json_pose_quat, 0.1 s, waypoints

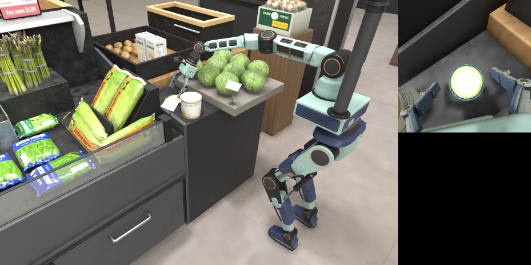R 723 365 851, 19 50 -85, 94 -35 0, 135. Camera -410 1216 1584, 60 -55 -58, -67 -74 0
{"arm": {"position": [0.723, 0.365, 0.851], "rotation": [0.156, -0.791, -0.546, -0.228], "gripper": 0.135}}

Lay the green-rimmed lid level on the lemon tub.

{"arm": {"position": [0.722, 0.365, 0.818], "rotation": [0.156, -0.791, -0.545, -0.229]}}
